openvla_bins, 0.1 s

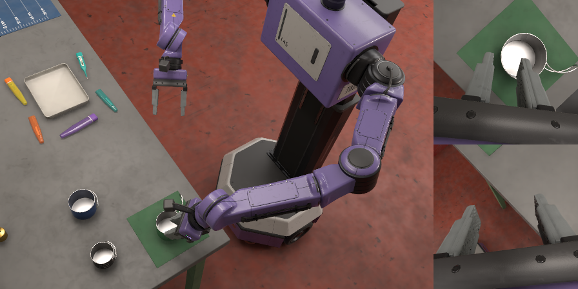R -141 -99 1359, -6 98 17, -100 -4 -9, 70. L -112 217 1198, -56 33 76, 29 -78 56, 32. Camera 1214, 9 -55 -83

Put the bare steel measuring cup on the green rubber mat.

128 128 128 128 128 128 190 135 124 121 127 127 128 172
